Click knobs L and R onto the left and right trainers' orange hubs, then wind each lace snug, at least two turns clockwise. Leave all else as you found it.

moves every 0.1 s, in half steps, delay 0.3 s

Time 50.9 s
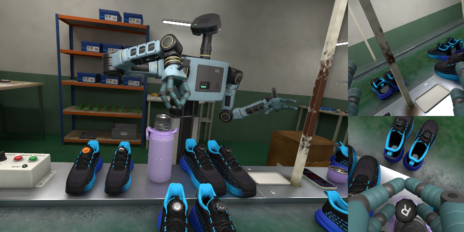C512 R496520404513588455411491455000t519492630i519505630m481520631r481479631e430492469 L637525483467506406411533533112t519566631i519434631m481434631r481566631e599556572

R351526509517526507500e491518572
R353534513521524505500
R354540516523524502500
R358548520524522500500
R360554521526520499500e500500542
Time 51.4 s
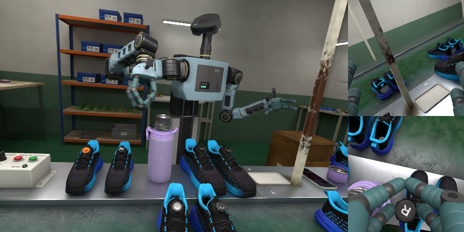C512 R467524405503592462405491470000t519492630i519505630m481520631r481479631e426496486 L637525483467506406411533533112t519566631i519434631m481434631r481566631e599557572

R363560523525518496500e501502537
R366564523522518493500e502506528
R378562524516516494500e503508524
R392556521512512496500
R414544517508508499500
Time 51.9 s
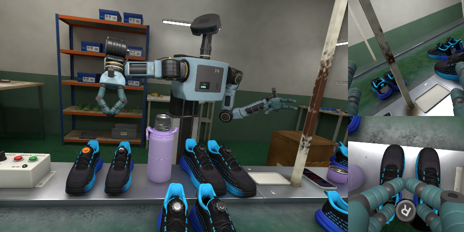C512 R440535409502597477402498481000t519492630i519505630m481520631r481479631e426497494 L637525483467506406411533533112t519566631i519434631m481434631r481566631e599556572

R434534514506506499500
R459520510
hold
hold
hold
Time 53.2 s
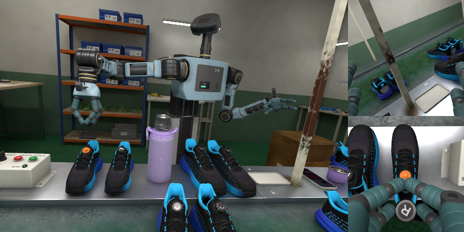C512 R425543411503598482401500487000t519492630i519505630m481520631r481479631e426498497 L637525483467506406411533533112t519566631i519434631m481434631r481566631e598556572

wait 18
R502510497
R504522488
R505540476
R504554466e500510473
R505566462
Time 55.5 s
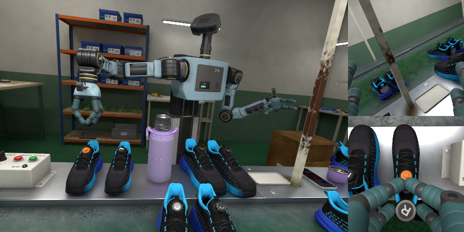C512 R425544411503598482401500487000t519492630i519505630m481520631r481479631e426498497 L637525483467506406411533533112t519566631i519434631m481434631r481566631e598556572

R506568460
R505564465
R504558473
R502548487
R501536498
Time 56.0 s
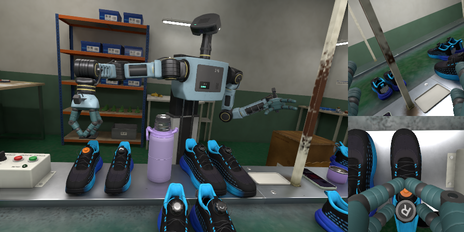C512 R426555404503598482401501487000t519492630i519505630m481520631r481479631e426499490 L637525483467506406411533533112t519566631i519434631m481434631r481566631e599556572

R500526507e501510506
R500518510
R501512508
R501510508
hold
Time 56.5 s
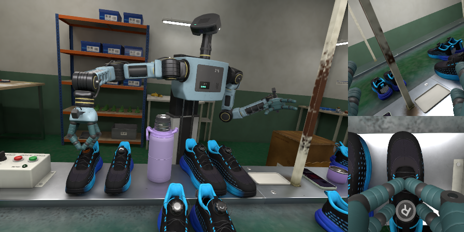C512 R426564402503598482401500487000t519492630i519505630m481520631r481479631e426500488 L637525483467506406411533533112t519566631i519434631m481434631r481566631e599556572

hold
hold
hold
hold
hold
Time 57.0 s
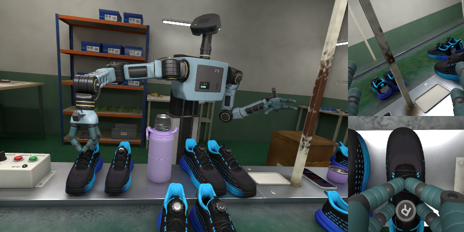C512 R426566403503598482401500487000t519492630i519505630m481520631r481479631e426500489 L637525483467506406411533533112t519566631i519434631m481434631r481566631e599556572

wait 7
Rt500499500i500501500m500496499r500504499
Rt500490501i500511501m500501500r500499500
Rt500483501i500519501m500505500r500496500
Rt500484501i500518501m500505500r500495500
Rt500491500i500512500m500505500
Rm500502500
hold
hold
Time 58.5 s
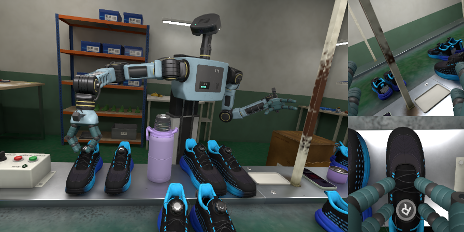C512 R426566403503598482401500487033t519475632i519524632m481525631r481475631e426500489 L637525483467506406411533533112t519566631i519434631m481434631r481566631e599556572

R503494500
R502490497
R505486493507500500500
R504488491518500503500
R504488488527500504500
R504490488531500505500
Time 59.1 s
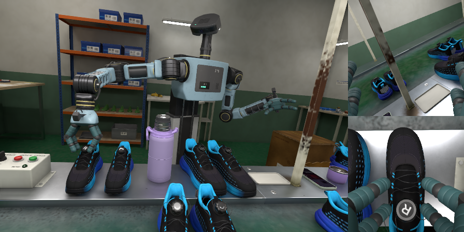C512 R426565403503598482401500487036t519474631i519526631m481526631r481474631e426500488 L637525483467506406411533533112t519566631i519434631m481434631r481566631e599556572

R503492490527500504500
hold
hold
hold
hold
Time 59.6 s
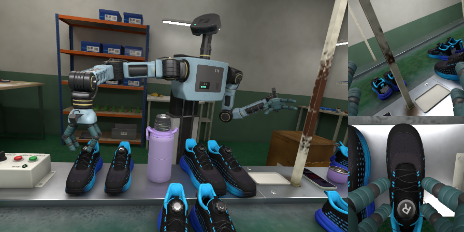C512 R427563401501600498401500487036t519474631i519526631m481526631r481474631e428496477 L637525483467506406411533533112t519566631i519434631m481434631r481566631e599556572

hold
Rt500504500i500496500m500496500r500504500
R500500503t500506500i500495500m500494500r500506500
R500502503t500506500i500495500
Rt500506500i500495500m500494500r500506500
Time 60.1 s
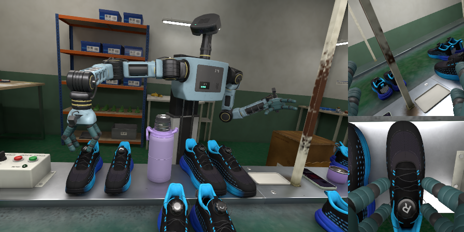C512 R427563401500600500401500487034t519475631i519525631m481525631r481474631e428496476 L637525483467506406411533533112t519566631i519434631m481434631r481566631e599556572

R500502503t500506500i500495500m500494500r500505500
R500502503t500506500i500495500m500494500r500506500
Rt500506500i500495500m500494500r500505500
R501502506t500506500i500495500m500494500r500505500
Rt500506500i500495500m500494500r500505500
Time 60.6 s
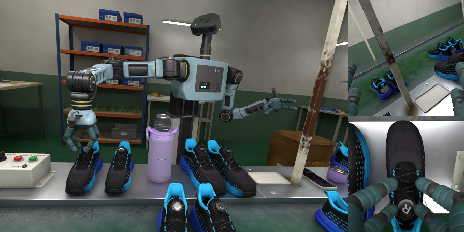C512 R427564401500600500401500487017t519485631i519518631m481516631r481483631e428496476 L637525483467506406411533533112t519566631i519434631m481434631r481566631e599556572

R501502506t500506500i500495500m500494500r500505500
R500504507t500505500i500495500m500494500r500506500
R499508512i500495500m500494500r500506500
R500510514i500495500r500506500
R500512517t500502499i500498499m500498499r500502499
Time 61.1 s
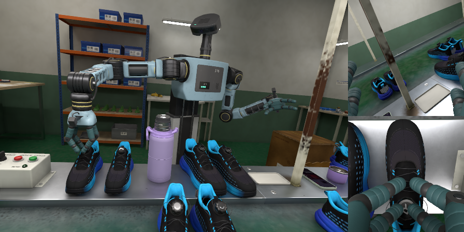C512 R426565401500600500401500487000t519495632i519510631m481507632r481491631e428496477 L637525483467506406411533533112t519566631i519434631m481434631r481566631e599556572

R498512516t500510495i500486493m500485492r500514493
R500512514t500514493i500480490m500479489r500520489
R499516512t500509495i500486493m500485492r500514493
R500520507t500502499i500496498m500495498r500505498e500508503
R501524506r500504498
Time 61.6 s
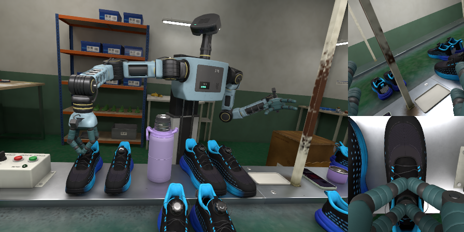C512 R426567404500600500401500487000t519497631i519507631m481505631r481494631e427497479 L637525483467506406411533533112t519566631i519434631m481434631r481566631e599556572

R501530506t500502499i500496498m500496498
R499532504i500496498r500503498
R499534504
Rm500495499r500502499
R498530506t500502499m500496500
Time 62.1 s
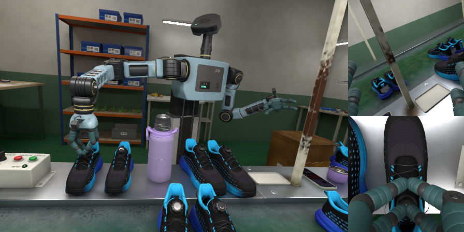C512 R426568404499600500401499486000t519496631i519508631m481506630r481494629e427497478 L638525484467506406411533533112t519566631i519434631m481434631r481566631e599556572

R497522505r500501500
R497514505m500496500
R497504505
R497496505
R498488499r500501500
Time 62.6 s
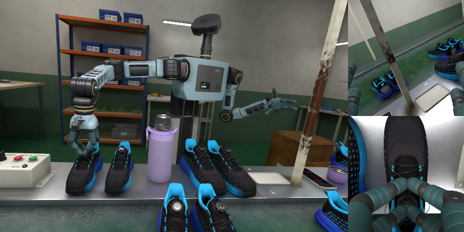C512 R427568404499600501401499486000t519495631i519508631m481506629r481494629e427497478 L638525483467506406411532533112t519566631i519434631m481434631r481566631e599556572

R501480491t500502499m500497500r500501500
R504472483
R505470479i500497498m500497499
R504476483
R503486490
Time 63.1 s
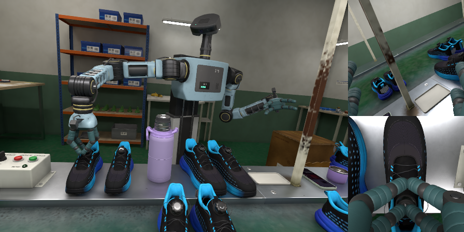C512 R426565403500600500401500487000t519495631i519508631m481506630r481492630e427497478 L637525483467506406412533533112t519566631i519434631m481434631r481566631e599556572

hold
hold
hold
hold
R503498502506492499500t500500499i500498499m500499499r500501499
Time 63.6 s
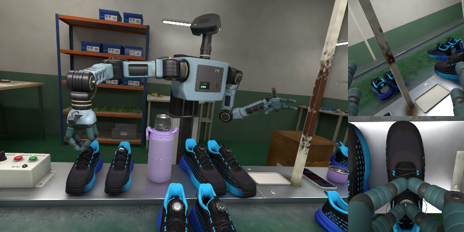C512 R427563401500600500401500487000t519495631i519509630m481506630r481492630e428496476 L637525483467506406411533533112t519566631i519434631m481434631r481566631e599556572

R503496502511484495500t500494500i500503500m500505500r500495500
R506496502516476494500t500487501i500509501m500512501r500489501
R506496502522470493500t500487501i500510501m500514501r500488501
R508498503525466493500m500510501r500492501
R508498503527464492500t500497500m500504500r500497500
R508500503526464491500i500501500
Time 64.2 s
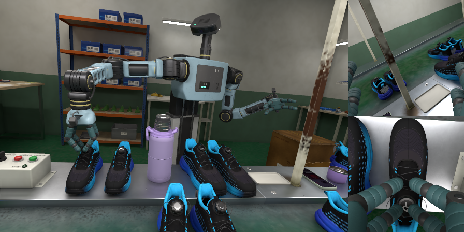C512 R427563401502600508403504477015t519484631i519515631m481515631r481484631e429495472 L637525483467506406411533533112t519566631i519434631m481434631r481566631e599556572

R506502502526464491500
R506504502526464491500m500499500r500501500
R506506502525464493500t500501500
R506506502525464493500
R506506502525464493500i500499500m500499500r500501500
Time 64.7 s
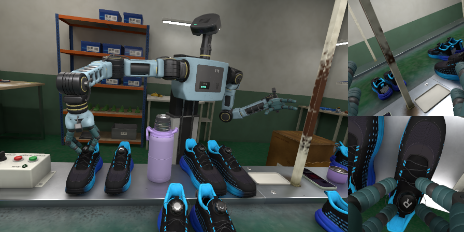C512 R428563401504596528413517454021t519481631i519519631m481519631r481481631e433493461 L637525483467506406411533533112t519566631i519434631m481434631r481566631e599556572

R504506501523468495500
R503504502521472495500
R503502502
R502500504507490497500
hold
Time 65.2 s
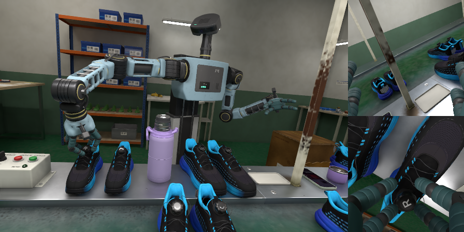C512 R429565401500590543426529439020t519482631i519518631m481518631r481482631e439493451 L637525483467506406411533533112t519566631i519434631m481434631r481566631e599556572

hold
hold
hold
R500508507
R498514513497500500500
R496518519488500499500
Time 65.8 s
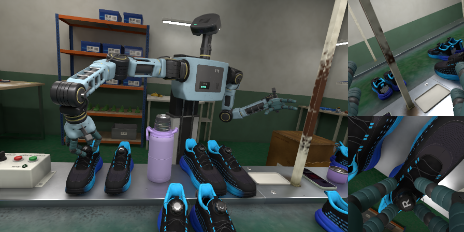C512 R429565402499589545428531438019t519482631i519518631m481518631r481482631e440493450 L637525483467506406411533533112t519566631i519434631m481434631r481566631e599556572

R495518524480500498500
R497520525471500496500e454510578
R497522525467508498500
R494518515472544515500
R489512505481588531500
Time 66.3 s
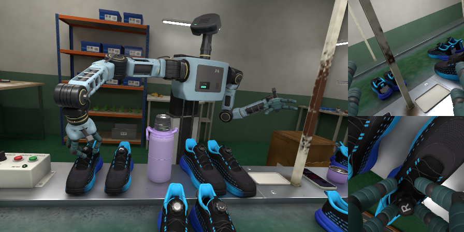C512 R429568404500593537428526436019t519482631i519518631m481518631r481482631e436493456 L637525483467506406411533533112t519566631i519434631m481434631r481566631e599556572

R483508500489622544500
R478506499491640547500r500500501e498502503
R476504503492648549500e498504506
R475504507493650551500m500498500
R476502513493652551500m500497500r500499501
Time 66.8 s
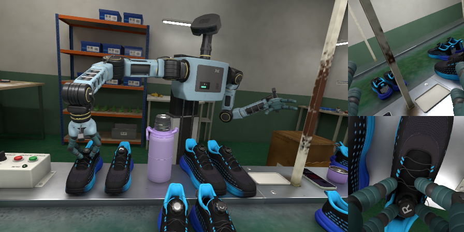C512 R427570405497597525402502479019t519482631i519518631m481519631r481483630e432494464 L637525483467506406411533533112t519566631i519434631m481434631r481566631e599556572

R478500517495652553500
R482498522492652553500e498500499
R485498524493650554500m500496500r500498502e499502504
R491498526493650554500e499504504
R498498528495650553500
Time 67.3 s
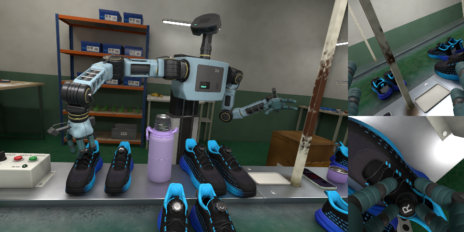C512 R422570406490596527434473571019t519482631i519518631m481519631r481483631e432494464 L637525483467506406411533533112t519566631i519434631m481434631r481566631e599556572

R502498528495650553500r500499501
R506500526495650553500m500496499
R510500524495652553500
R515502520496652554500e503504500
R519502518497652552500
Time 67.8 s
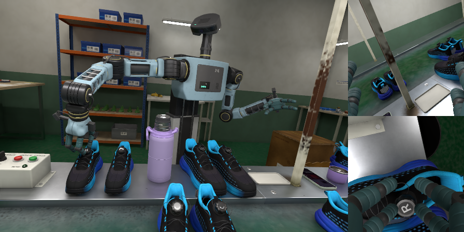C512 R421568411489593535543473586019t519482631i519518631m481518631r481482631e431494465 L637525483467506406411533533112t519566631i519434631m481434631r481566631e599556572

R521504512497652552500
R523506509496650551500r500501500
R524508505496650551500
R522508501496650551500m500496499e502504494
R520510497497652549500e502504497
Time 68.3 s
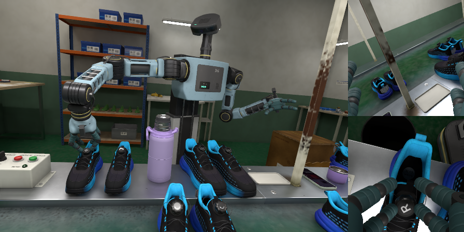C512 R425567413495592539600503507019t519482631i519518631m481518631r481481631e431494465 L637525483467506406411533533112t519566631i519434631m481434631r481566631e599556572

R517512493497652549500e502506501
R514512490496646547500r500502501
R510510493497608535500
hold
R502508501500528507500
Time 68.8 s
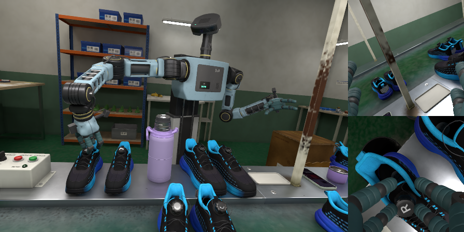C512 R429568412502593536555529422019t519482631i519518631m481518631r481481631e432494464 L637525483467506406411533533112t519566631i519434631m481434631r481566631e599556572

Rr500502500
Rr500503500
hold
R500504503503500500500
R500488493514500500500
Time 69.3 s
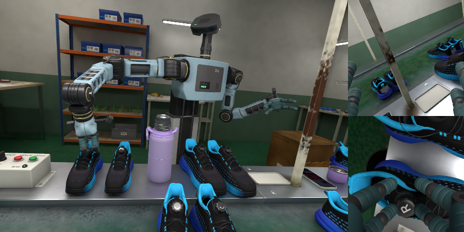C512 R430568411503594535538532413019t519482631i519518631m481518631r481482631e432494464 L637525483467506406411533533112t519566631i519434631m481434631r481566631e599556572

R501470481527494500500
R500462483529458484500
R496464492523418465500m500499500r500501500
R492474504514386446500m500502501r500499500
R486482512511370436500
R482490512509364433500
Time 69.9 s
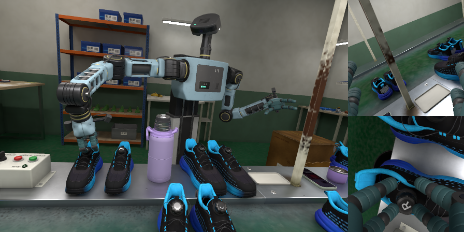C512 R429565409502589546547540421019t519482631i519518631m481515630r481484631e436493455 L637525483467506406411533533112t519566631i519434631m481434631r481566631e599556572

R480494508509362433500m500502500
R479498502509362433500m500501500
R478498499509362433500
R479500495509362433500
R480502493509362433500
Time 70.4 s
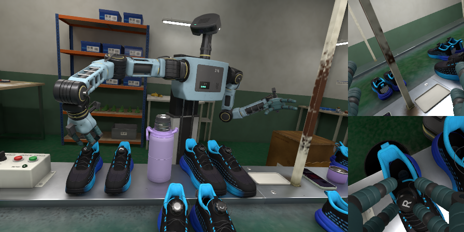C512 R426562410495586552600505501019t519482631i519518631m481517631r481483631e437492454 L637525483467506406411533533112t519566631i519434631m481434631r481566631e599556572

R484504488509362433500
R488506486509362433500
R492506484507362431500
R496508482507362431500
R500508483507362431500
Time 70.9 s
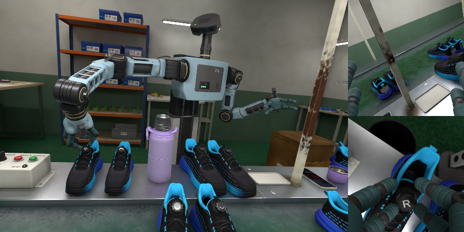C512 R422562408488586549561467572019t519482631i519518631m481517631r481483631e437492454 L637525483467506406411533533112t519566631i519434631m481434631r481566631e599556572

R504508483507362431500e500504503
R509508484507362431500e499504502
R512508486507362431500e499504502
R517506490507362431500e499502502
R520504492506362433500e500502500
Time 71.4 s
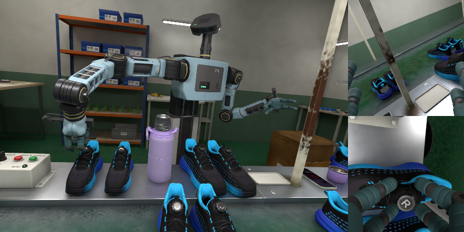C512 R422564404487590542463457582019t519482631i519518631m481517631r481483631e437492454 L637525483467506406411533533112t519566631i519434631m481434631r481566631e599556572

R522502496507362431500e499502502
R523500499507362431500e500500500
R522498503507362431500e501500498
R521498508507368434500e501500498
R516498509505402452500e501500498
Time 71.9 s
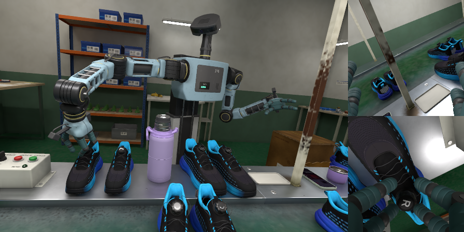C512 R425566402494593537400493502019t519482631i519518631m481517631r481483631e437493454 L637525483467506406411533533112t519566631i519434631m481434631r481566631e599557572

Re502502501
hold
hold
hold
hold
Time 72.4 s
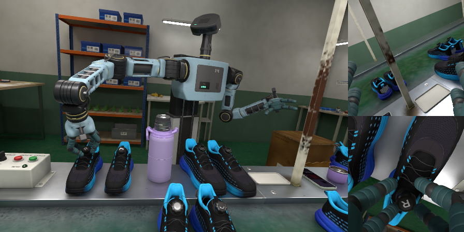C512 R428566403499592538419521446019t519482631i519518631m481517631r481483631e437493455 L637525483467506406411533533112t519566631i519434631m481434631r481566631e599556572

R500506507500500500500
R499514512
R498518516493500500500
R498516516487500498500
R497516518480500498500e473510552
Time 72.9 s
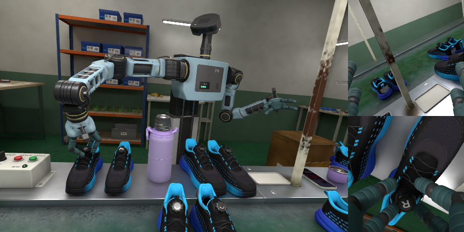C512 R428567403499592538420522445019t519482631i519518631m481517631r481483631e437493455 L637525483467506406411533533112t519566631i519434631m481434631r481566631e599556572

R497518518477508501500
R493516510480546515500r500500499
R488512504485592531500
R480508501489628544500
R476508503491648550500r500499501e497502508
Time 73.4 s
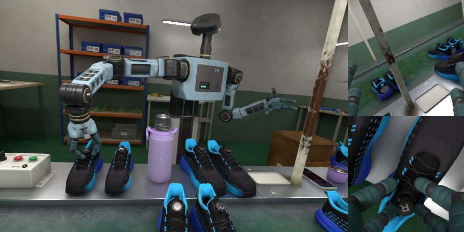C512 R428570405499596527414513451019t519482631i519518631m481518631r481483630e432494463 L637525483467506406411533533112t519566631i519434631m481434631r481566631e599556572

R475504507492654553500r500499501e498504503
R475502511493658554500m500498500e500504500
R478502517493658554500e500502500
R481500521492658556500r500499502e499500504
R485498524492658556500m500497500e499500502
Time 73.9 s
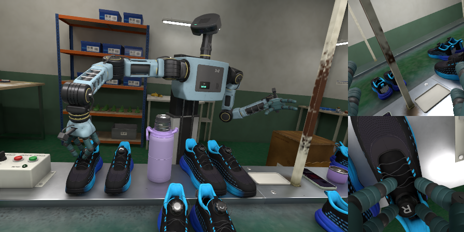C512 R424570405493596525408484535019t519482631i519518631m481519631r481483630e432494464 L637525483467506406411533533112t519566631i519434631m481434631r481566631e599556572

R490498527492658556500e498500499
R496498529493658554500e499500502
R502498528495658555500m500496499r500498501
R506500526495658555500
R510500524495658555500
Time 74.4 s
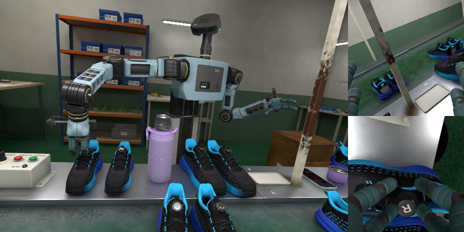C512 R421569409488594531493468594019t519482631i519518631m481519631r481483631e432494464 L637525483467506406411533533112t519566631i519434631m481434631r481566631e599556572

R515502520495658555500m500496499e502502501
R519502518495658555500m500495499e500504500
R521504512496658554500e501506498
R523506509496658554500e501502498
R522508503497658552500m500495499r500500501e502502497
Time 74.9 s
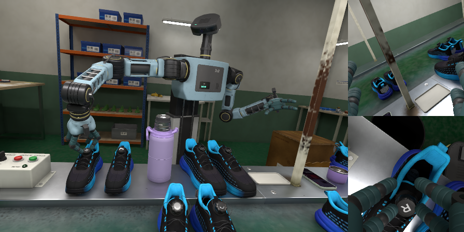C512 R423567413492592538586487549019t519482631i519518631m481519631r481482631e431494465 L637525483467506406411533533112t519566631i519434631m481434631r481566631e599556572

R523508499497650549500
R516508499499612536500
R509508501499568522500
Rr500501501
hold
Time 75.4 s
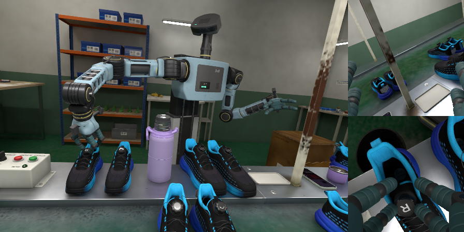C512 R428568413499592538587520454019t519482631i519518631m481518631r481481631e431494465 L637525483467506406411533533112t519566631i519434631m481434631r481566631e599556572

hold
Rr500502501
R499502504504500498500
R499488494510500500500
R499474487518494498500m500495500
R495468487519456484500m500495499r500502500
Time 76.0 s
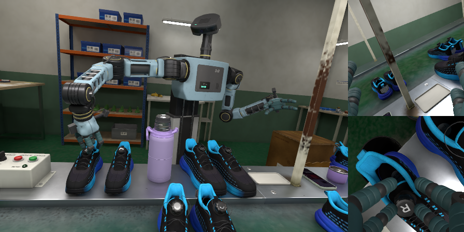C512 R428568413500593538579523443019t519482631i519518631m481518631r481481631e431494465 L637525483467506406411533533112t519566631i519434631m481434631r481566631e599556572

R490470493515412464500m500498500
R486480500511376449500m500502500r500500499
R480488503508358440500m500503500
R477494501508354437500m500503500
R476500495508352437500
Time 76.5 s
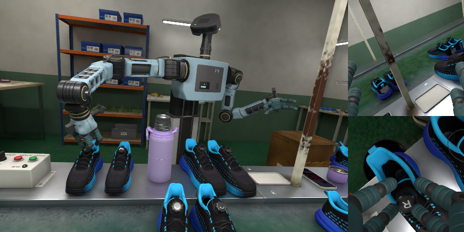C512 R427563411497588547596515477019t519482631i519518631m481514631r481483632e434493458 L637525483467506406411533533112t519566631i519434631m481434631r481566631e599556572

R480502491508350437500e503504500
R482504487508350437500e500504503
R486506485509350435500e502506501
R490506483508350437500
R496508482506350436500
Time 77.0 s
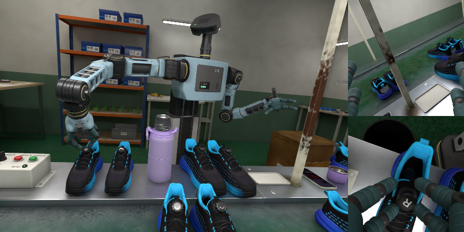C512 R422563409489589545570475567019t519482631i519518631m481517631r481483631e435493458 L637525483467506406411533533112t519566631i519434631m481434631r481566631e599556572

R501508481506350436500
R506508482506350436500
R512506484506350436500
R515506486506350436500
R520506489506350436500
